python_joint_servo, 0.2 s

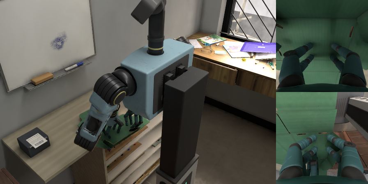R joints 38 51 -93 120 -140 53 83, 262 -84 882, 3 32 -95, -100 8 0, 24, tips 18 -20 131, 19 20 131, -19 18 131, -19 -20 131. L joints 18 18 -66 99 -160 89 151, 319 25 867, 7 0 -100, 8 100 1, 44, tips 19 30 131, 19 -30 131, -19 -31 131, -19 30 131. Torso joints 873. Base. Camera -519 763 1865, 55 -63 -55, -76 -65 0
right.servo_j([0.656, 0.882, -1.626, 2.091, -2.446, 0.928, 1.441])
right.gripper.move(0.024)
right.move_thumb(0.018, -0.020, 0.131)
right.move_index(0.019, 0.020, 0.131)
right.move_middle(-0.019, 0.018, 0.131)
right.move_ring(-0.019, -0.020, 0.131)
left.servo_j([0.322, 0.312, -1.154, 1.728, -2.787, 1.545, 2.632])
left.gripper.move(0.044)
left.move_thumb(0.019, 0.030, 0.131)
left.move_index(0.019, -0.030, 0.131)
left.move_middle(-0.019, -0.031, 0.131)
left.move_ring(-0.019, 0.030, 0.131)
torso.move(0.873)
base.move(0.000, 0.000, 0.000)

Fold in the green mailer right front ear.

right.servo_j([0.699, 0.940, -1.606, 2.102, -2.355, 0.917, 1.370])
right.move_thumb(0.019, -0.020, 0.131)
right.move_middle(-0.019, 0.020, 0.131)
left.servo_j([0.319, 0.310, -1.150, 1.691, -2.769, 1.515, 2.615])
left.gripper.move(0.048)
left.move_thumb(0.019, 0.031, 0.131)
left.move_index(0.019, -0.032, 0.132)
left.move_middle(-0.019, -0.033, 0.132)
left.move_ring(-0.019, 0.027, 0.131)
torso.move(0.872)
